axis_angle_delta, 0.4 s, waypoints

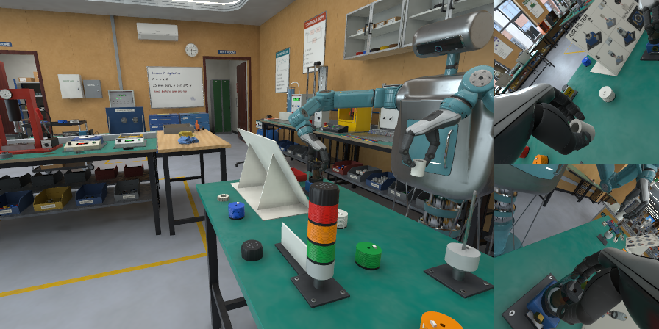R 493 -186 117, 0 0 -100, -19 98 0, 49, tips 17 14 124, 24 78 126, 7 78 125. L 447 220 225, 0 0 -100, -94 34 0, 21, tips 15 -29 124, 22 -63 124, 3 -67 125. Base. Camera 1084 731 398, -29 -92 -25, -95 31 -2

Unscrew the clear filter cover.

right position: 0.2 0.0 -0.1; rotation: 0.01 0.00 1.00 52.2; gripper: 3.4; thumb: -0.2 1.9 -0.3; index: -0.1 -1.0 -0.1; middle: 0.0 -0.9 -0.2
left position: 0.1 -0.1 -0.1; rotation: -0.25 -0.90 -0.36 0.2; gripper: 0.6; thumb: 0.0 -0.8 -0.2; index: -0.1 0.4 -0.1; middle: 0.1 0.6 -0.2
base: 0.0 0.0 0.0
